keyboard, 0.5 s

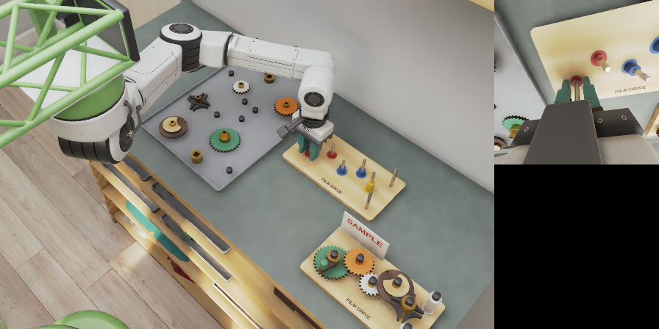R 142 1067 844, 0 100 -1, 71 0 -70, 26. Base. Camera 1916, -1 80 60, 100 2 0

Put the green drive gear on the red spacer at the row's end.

> a10 r64 w3 q2
